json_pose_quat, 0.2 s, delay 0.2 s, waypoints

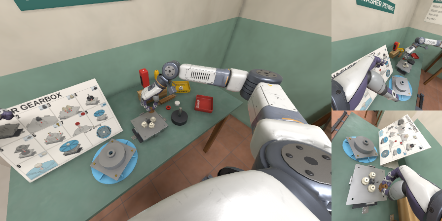R 541 -176 132, 0 0 -100, 31 95 0, 8, tips 15 35 124, 24 57 125, 6 58 125, -10 41 58, -21 41 52. L 478 279 328, -32 -66 -68, -87 49 -7, 96, tips 15 12 123, 21 -106 124, 4 -106 125, -13 -107 122, -28 -104 102. Base. Head -28 48. Camera 119 -37 599, 59 -31 -74, -47 -88 0
{"right": {"position": [0.541, -0.176, 0.132], "rotation": [0.000, -0.157, -0.988, -0.001], "gripper": 0.008, "thumb": [0.015, 0.035, 0.124], "index": [0.024, 0.057, 0.125], "middle": [0.006, 0.058, 0.125], "ring": [-0.010, 0.041, 0.058], "little": [-0.021, 0.041, 0.052]}, "left": {"position": [0.478, 0.279, 0.328], "rotation": [0.331, 0.448, -0.798, 0.228], "gripper": 0.096, "thumb": [0.015, 0.012, 0.123], "index": [0.021, -0.106, 0.124], "middle": [0.004, -0.106, 0.125], "ring": [-0.013, -0.107, 0.122], "little": [-0.028, -0.104, 0.102]}, "base": [0.000, 0.000, 0.000], "head": [-0.489, 0.840]}

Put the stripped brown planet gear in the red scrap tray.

{"right": {"position": [0.539, -0.244, 0.132], "rotation": [0.000, -0.315, -0.949, -0.001], "gripper": 0.000, "thumb": [0.016, 0.044, 0.121], "index": [0.023, 0.051, 0.123], "middle": [0.007, 0.055, 0.124], "ring": [-0.010, 0.042, 0.056]}, "left": {"position": [0.479, 0.280, 0.328], "rotation": [0.331, 0.447, -0.798, 0.231]}, "base": [0.000, 0.000, 0.001], "head": [-0.487, 0.840]}
